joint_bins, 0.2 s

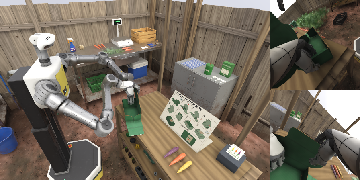R joints 49 30 -53 124 3 -100 70, 637 -62 1114, 38 0 -93, 93 -2 38, 56, tips 13 15 134, 25 87 135, 7 87 135, -11 87 131. L joints 67 46 -78 95 101 -45 -39, 623 72 917, -1 -1 -100, 1 100 -1, 32, tips 15 -30 133, 25 -77 134, 6 -79 135, -11 -76 131. Torso joints 810. Base. Camera 443 -1024 1822, 17 80 -57, 98 -21 0

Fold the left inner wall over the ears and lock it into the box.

128 128 128 128 128 128 128 137 128 128 128 128 128 128 128 128 128 128 128 128 131 127 124 128 123 125 134 67 128 127 127 128 129 128 128 129 128 128 128 128 128 128 128 128
